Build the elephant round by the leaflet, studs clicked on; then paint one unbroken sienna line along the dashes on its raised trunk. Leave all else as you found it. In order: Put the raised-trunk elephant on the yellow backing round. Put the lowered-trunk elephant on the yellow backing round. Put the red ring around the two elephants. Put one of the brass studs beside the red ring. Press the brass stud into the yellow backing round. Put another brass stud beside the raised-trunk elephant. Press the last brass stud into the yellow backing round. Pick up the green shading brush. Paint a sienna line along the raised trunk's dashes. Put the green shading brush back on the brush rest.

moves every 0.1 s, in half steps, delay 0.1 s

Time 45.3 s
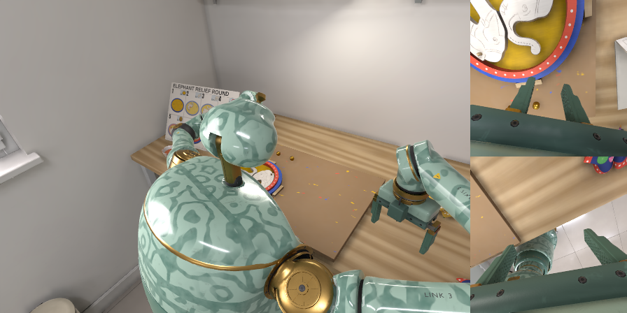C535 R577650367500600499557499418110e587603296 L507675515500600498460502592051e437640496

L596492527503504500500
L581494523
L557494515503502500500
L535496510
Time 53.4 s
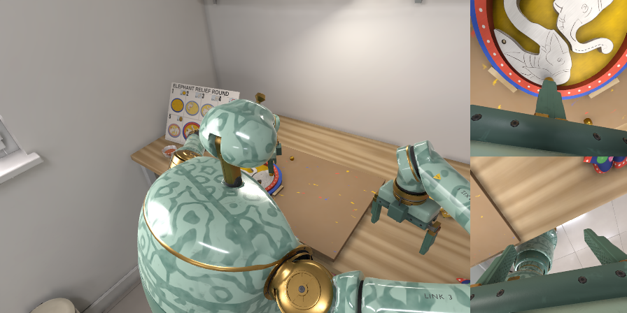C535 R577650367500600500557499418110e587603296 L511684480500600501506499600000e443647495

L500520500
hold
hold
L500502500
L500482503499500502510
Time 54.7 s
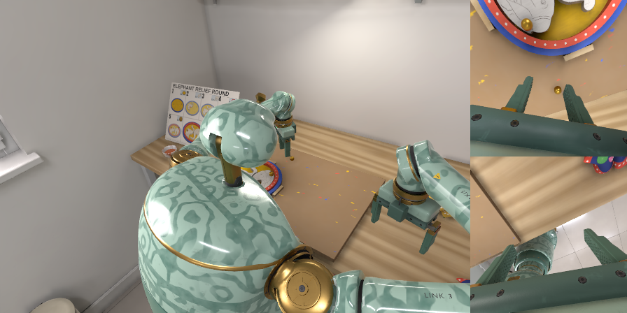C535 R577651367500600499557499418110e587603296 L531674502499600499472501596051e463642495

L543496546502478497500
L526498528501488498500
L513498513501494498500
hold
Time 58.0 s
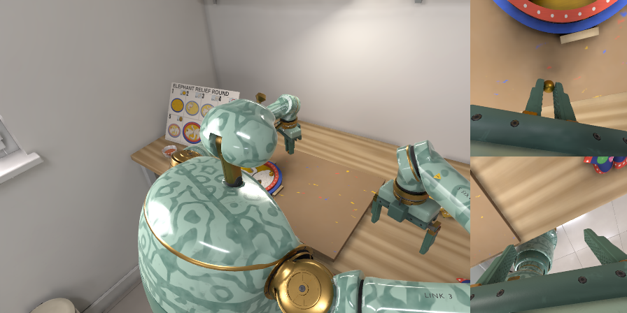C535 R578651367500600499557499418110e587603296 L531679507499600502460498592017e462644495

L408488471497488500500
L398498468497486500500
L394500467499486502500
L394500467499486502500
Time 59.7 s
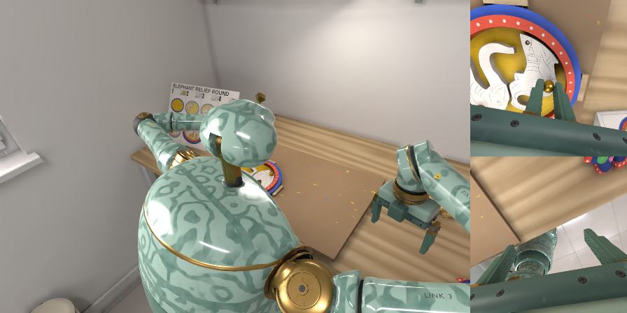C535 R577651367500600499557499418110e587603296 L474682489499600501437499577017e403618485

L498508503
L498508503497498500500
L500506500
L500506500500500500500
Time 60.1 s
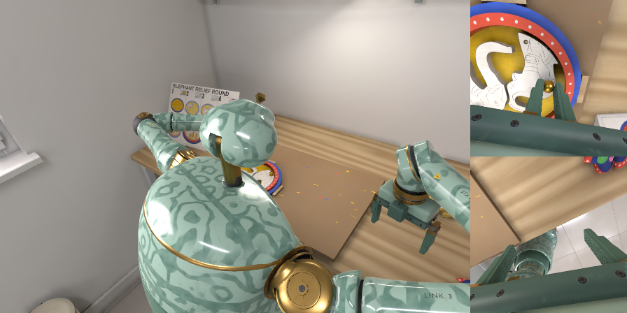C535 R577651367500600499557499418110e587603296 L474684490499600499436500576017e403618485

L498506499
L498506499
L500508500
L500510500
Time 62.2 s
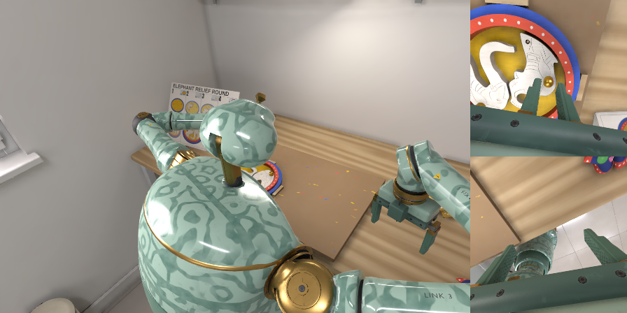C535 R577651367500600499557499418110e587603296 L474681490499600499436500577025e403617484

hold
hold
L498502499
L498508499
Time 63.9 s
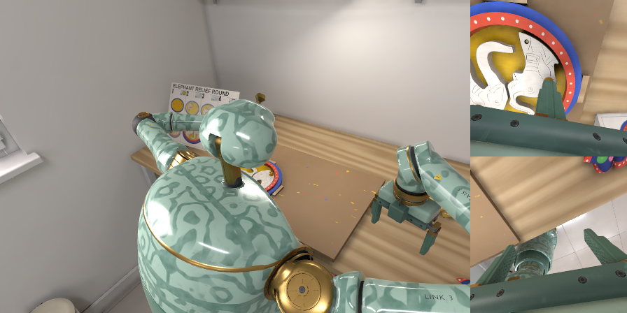C535 R577651367500600499557499418110e587603296 L474683490500600500436500577000e403617484

L498478499
L498460499500500500534
L498454499
L499460502500500500511
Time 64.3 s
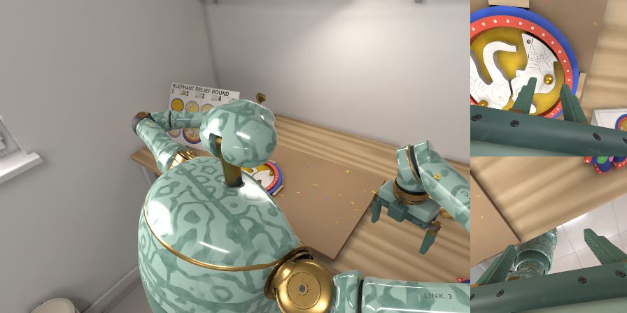C535 R577650367500600500557499418110e587603296 L474677490499600500436500577040e402616484

L499472502
L498482499
L500490497
hold
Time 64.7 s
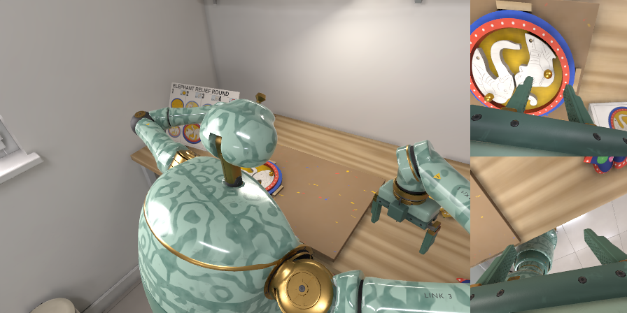C535 R577650367500600499557499418110e587603296 L474672490499600500436500576050e402615484

hold
hold
R498496499 L498496499
R498486499e498490499 L498486499e498484499
R498472499e494478498 L498472499e498470499
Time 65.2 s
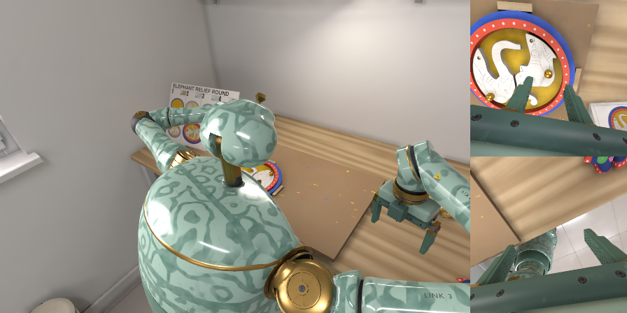C535 R577649367500600499557499418110e587602296 L474671490499600499436500577050e402614483

R497458498501500498500e491466498 L497458500e498464499
R497450498e490460500 L498450499e496466499
R498452499e490460500 L500452500501500498500e497470500
R498456499e490458500 L498456499e499474502
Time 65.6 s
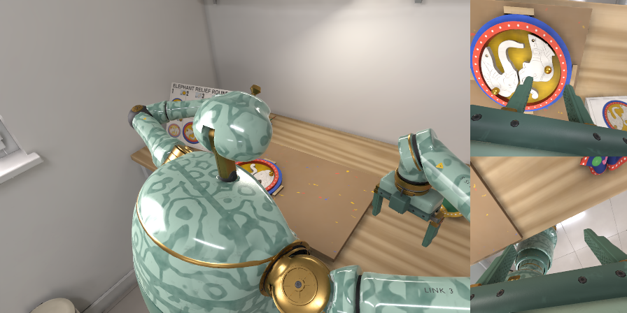C535 R577641367501600500557499418110e585594296 L474662490500600500436500576050e401607483

R500454500e488454499 L498454499e500476503
R500454500e488452499 L500454500e503476502
R500456500e488452499 L500456500e503478502
R500456500e488454499 L500456500e503480502
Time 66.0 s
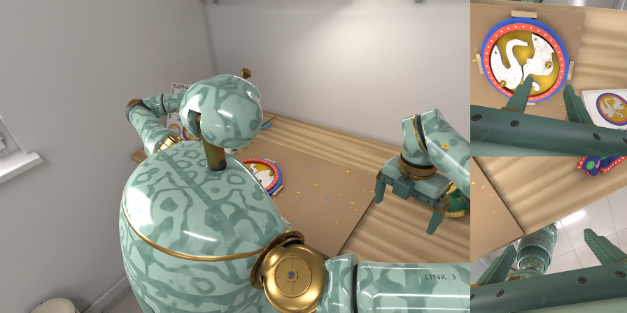C535 R577631367501600500557499418110e583584295 L474653490500600500436500577050e402602484

R498458499e490456500 L500456500e503482502
R498460499e490458500 L498460499e504482501
R500464500e493462499 L500464500e504484501
R500462500e493460499 L500462500e504484501
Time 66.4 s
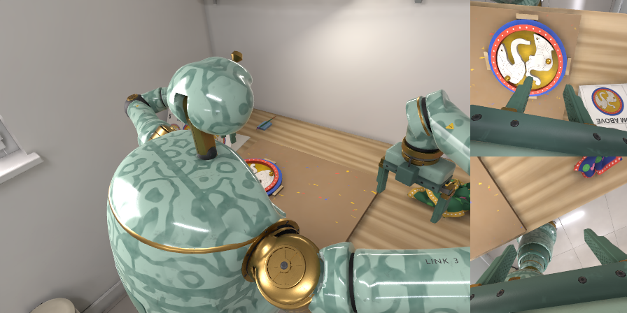C535 R577622367501600500557499418110e581575295 L474644490500600500436500577050e402598484

R500460500e492456501 L500460500e506478499
R500462500500500500500e492456501 L500462500e506474499
R502470501e494462501 L500468500499500502500e506474499
R502482501e496474502 L500482500e503480500
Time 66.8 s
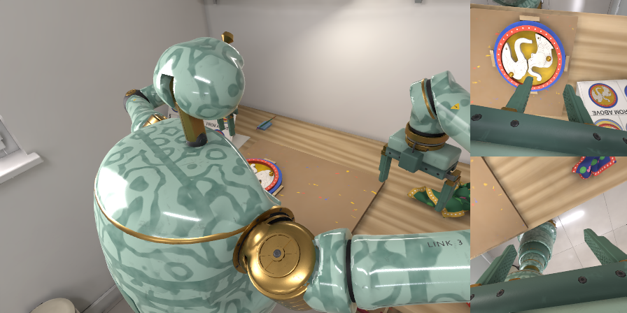C535 R577614367501600500557499418110e579566295 L474636490500600500436500577050e403593484

hold
hold
R500498500500500500500 L500498500
hold
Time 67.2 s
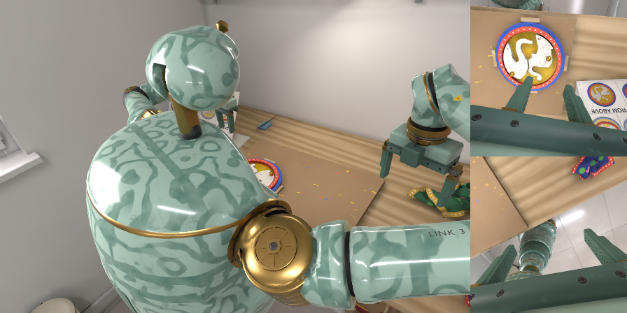C535 R577613367501600499557499418110e579565295 L474635490499600499436500577050e403592484

hold
B500501499
B499503496
B497507492
R498498499 B495511486
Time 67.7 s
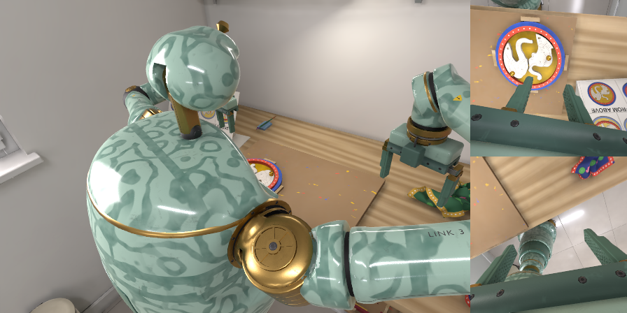C535 R577613367500600499556499417110e577565295 L474635490499600499437500577050e404592485

B494516481
B492520476
R499498502 B491524471
B490528466
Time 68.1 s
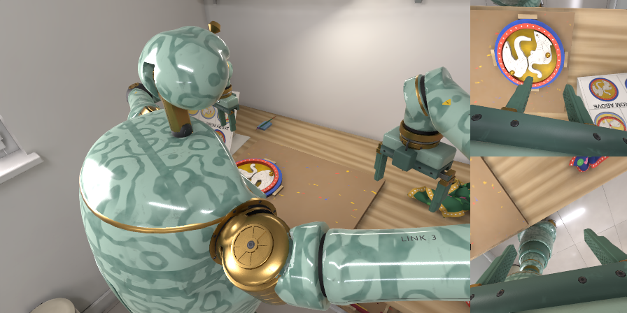C535 R571613364500600499551499414110e565565292 L476635493499600499441500581050e405592494

B488531462
B487534459
B486538455
B485541451
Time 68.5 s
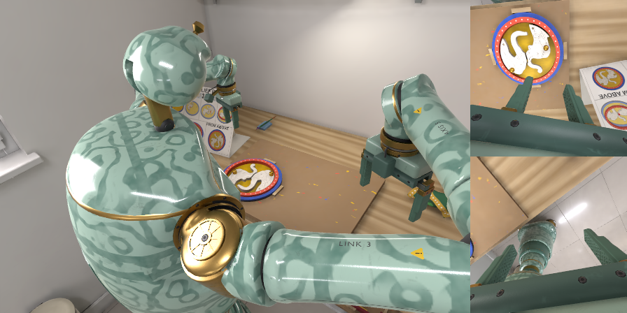C535 R557613359500600500539499408110e544565289 L481635500499600499452500588050e410592508

B484543448
B484545446
B483546444
B483548443
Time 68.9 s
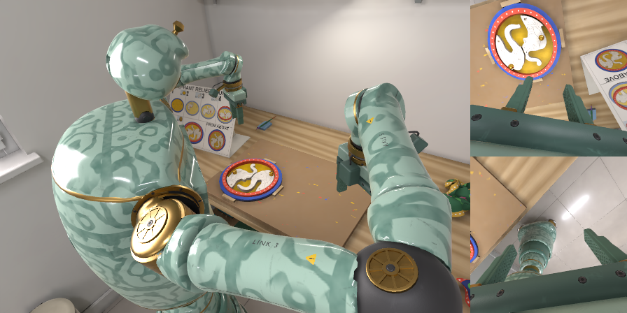C535 R543613356500600499526499403110e517565288 L486635506499600500465500594050e419592526

B483549442
B483549442
B483548442
B483548442
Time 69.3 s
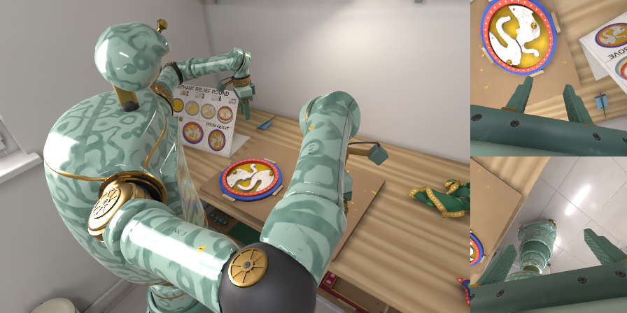C535 R525613355500600499509499400110e487565293 L494635513499600500481500598050e432592544

B483548442
B483547444
B483545446
B484543449
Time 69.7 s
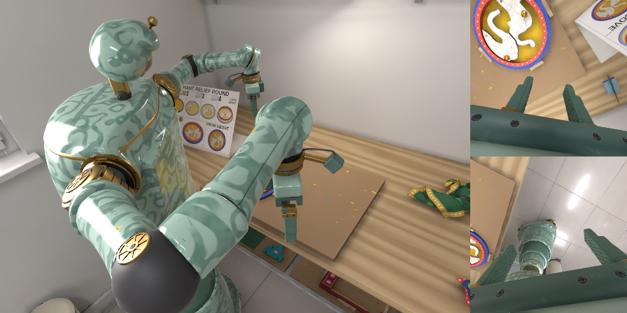C535 R507613357500600499492499400110e459565302 L503635518499600500498500600050e447592559

B485540452
B486537455
B487535458
B489532462
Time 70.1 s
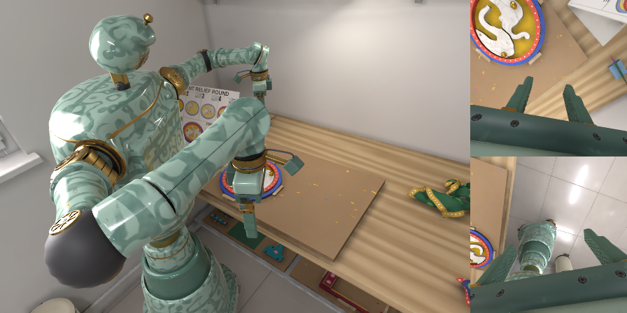C535 R492613361500600499478499402110e438565313 L511635521499600500512500599050e461592569

B490528466
B491524471
B492520476
B494516481
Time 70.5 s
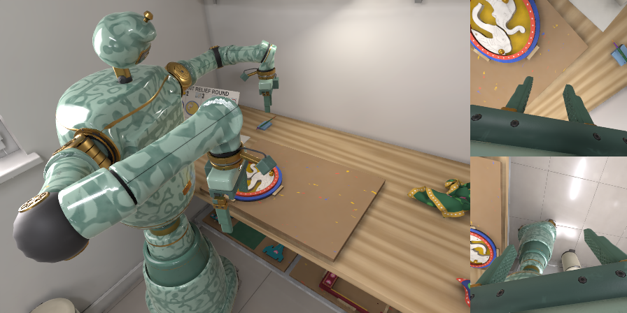C535 R483613365500600499469499405110e425565322 L517635522499600500522500598050e470592575

B495512486
B497507491
hold
hold
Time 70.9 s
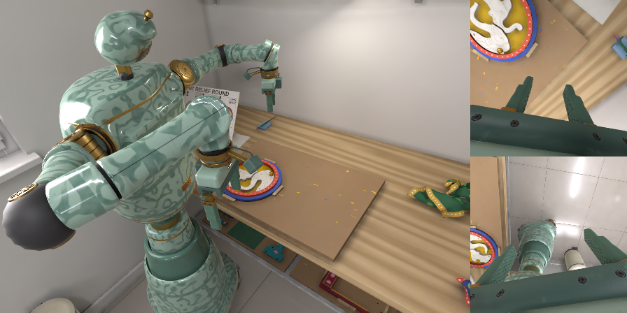C535 R479613367500600499465499406110e421565325 L520635523499600500525500597050e474592576

hold
hold
hold
L501502506500490500500
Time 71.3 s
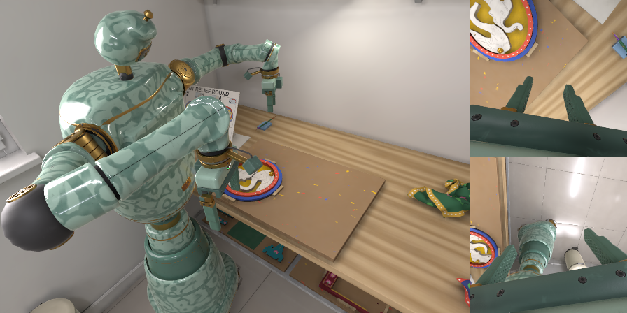C535 R479613367500600499465499406110e421565325 L519635522499600500525500597050e474592576

L503506512502476501500
L505514522503456502500
L509520530503438502503
L512522537505428504500
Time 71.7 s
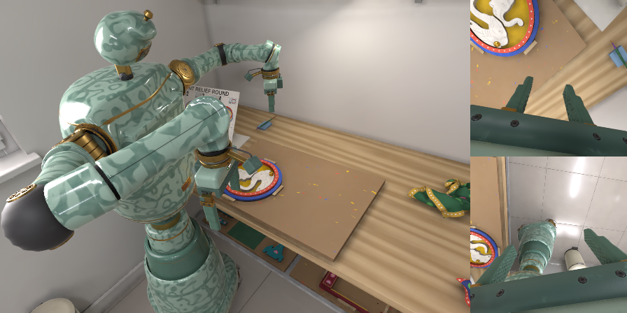C535 R479613367500600499465499406110e421565325 L521638527497600501495498600050e472590578

L512524540505424504505
L510524539506422502500
L512522540506422502500
L512524540508424503500
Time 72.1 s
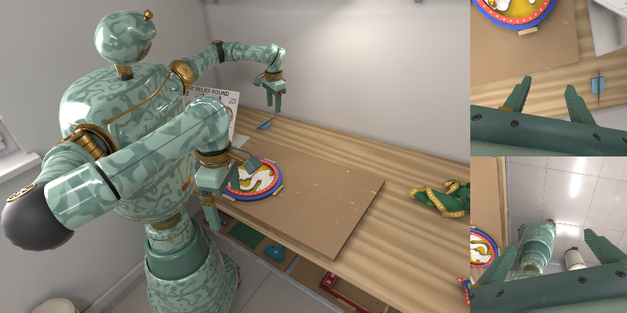C535 R479613367500600499465499406110e421565324 L523643535494600503442494581055e470587579

L512524540509424502500
L512524537510424500500
L512524540510422500504
L512524540510422500500
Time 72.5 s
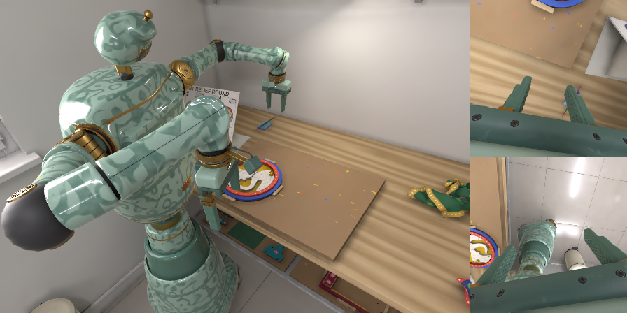C535 R479613367500600499465499406110e421565324 L526648544490599505407489536060e470588579

L512524540510424500500
L512524540513424500500
L512524540513424500503
L510524539513424500500
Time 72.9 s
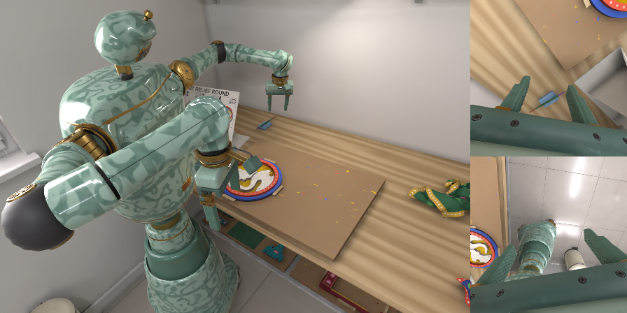C535 R479613367500600499465499406110e421565324 L528653551487599507402488486063e470589578

L510524539514424498500
L509524540512424497500
L505524539511424499503
L498526542508424499500
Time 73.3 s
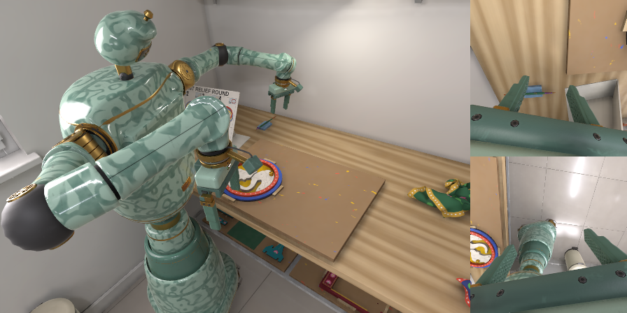C535 R479613367500600499465499406110e421565324 L530659561483598508429494430065e471592578

L492526542506426499500
L484526543504426501500
L478526544502428501500
L473528545498428503500
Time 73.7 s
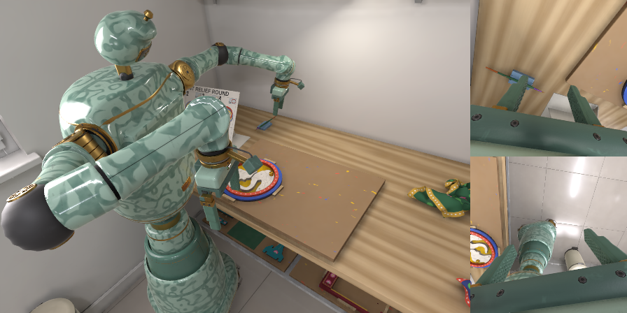C535 R479613367500600499465499406110e421565324 L527664569480598503470497405065e469589579

L467528545495428506500
L464528546495430509500
L464528546496430512500
L464528546496430515500
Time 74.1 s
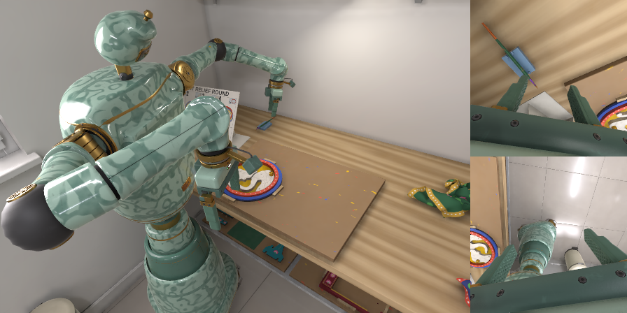C535 R479613367500600499465499406110e421565324 L520671579478597489523495403065e467586580

L463528544496432515500
L466524540498438516500
L473520535499448514500
L480516525499464512500
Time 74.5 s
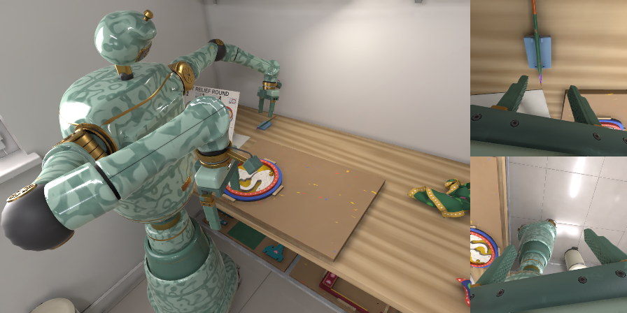C535 R479613367500600499465499406110e421565324 L513676588476594476566498425065e467588580

L488508516499478507500
L492504507499490504500
hold
hold
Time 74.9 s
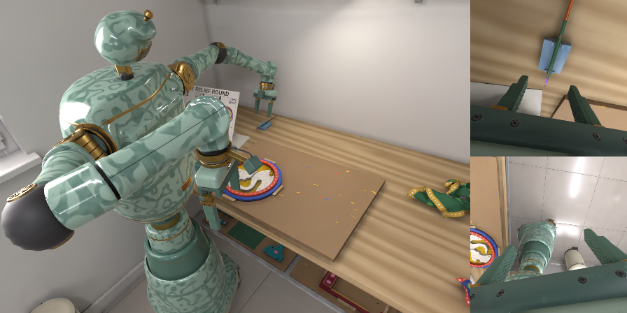C535 R479613367500600499465499406110e421565324 L510678590475593471576500435065e467590580

L500498500
L500500500500500500481
L501512498
L500526497500502500460
L498538496500502500474
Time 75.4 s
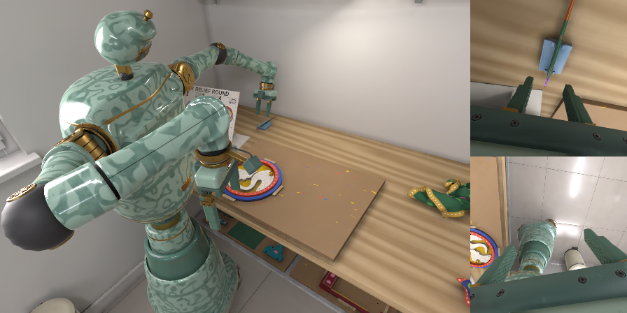C535 R479613367500600499465499406110e421565325 L511680590475593471576500435032e468593579

L500544497501502498500
L500546497
L500542497
L500532500
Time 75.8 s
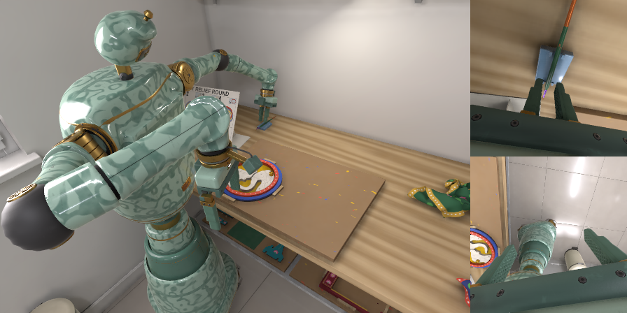C535 R479613367500600499465499406110e421565325 L510689590475593472576500435020e469600578

L500520500
L500508500
hold
L500508500500500500480
